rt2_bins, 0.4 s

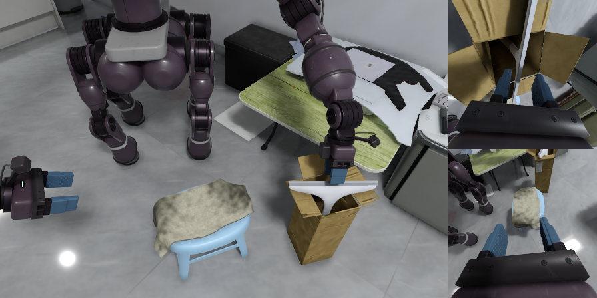R 698 -104 512, -33 82 -47, 93 37 -1, 60. L 621 549 394, 37 -4 -93, 92 -9 37, 40. Camera 1117 208 1053, -69 5 -72, 9 100 -1

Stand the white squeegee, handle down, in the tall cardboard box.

0 128 128 128 128 128 128 93 103 119 176 129 128 128 147
